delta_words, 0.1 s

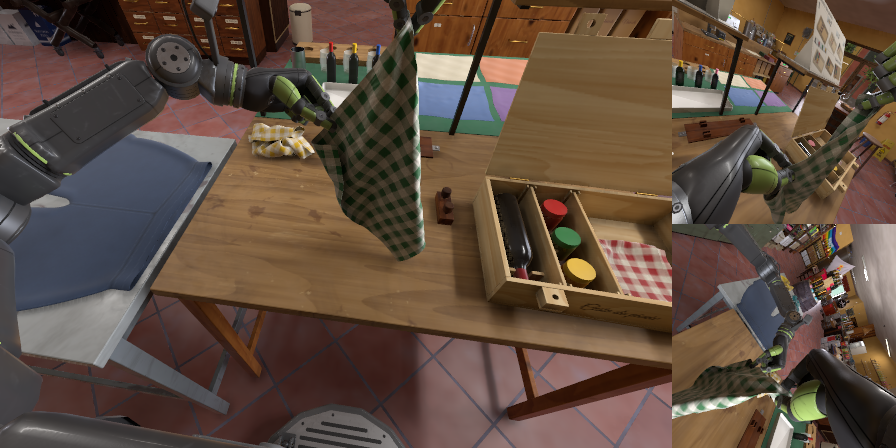R 81 111 388, 0 92 40, -100 -3 7, 0, tips 13 40 124, 17 50 125, 7 45 63, -10 43 56, -22 42 51. L -8 247 412, 76 45 -47, -52 -1 -85, 0, tips 16 -40 125, 18 -54 126, 6 -45 63, -10 -43 56, -22 -41 51. Base. Head 8 50. Camera 529, 0 77 64, 100 0 0

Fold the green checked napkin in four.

R right 5 down 3 tipnear 3 cw 8t505520492i504481491m500500501r500500500l500500500 L left 7 up 5 away 2 tipaway 2 ccw 2 tipleft 3t501482493i502519492m500501501r500500500l501501501 B500500500 E500500
